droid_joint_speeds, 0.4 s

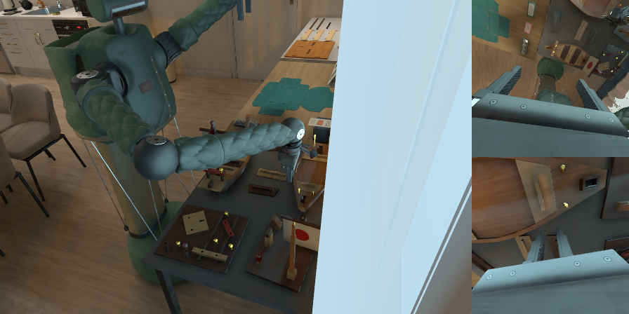R joints 89 34 -103 97 -93 77 -119, 797 -98 102, 0 0 -100, 5 -100 0, 24. L joints 130 52 -87 120 -51 106 -98, 522 198 622, 0 0 -100, 14 -99 0, 110. Torso joints 695. Camera 1043 -1044 907, -36 73 -58, 92 39 -8

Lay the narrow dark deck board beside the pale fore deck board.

[-0.07, 0.18, -0.07, 0.49, -0.22, -0.06, 0.29, 0.78, 0.00, 0.00, 0.00, 0.00, 0.00, 0.00, 0.00, 0.00, 0.002]
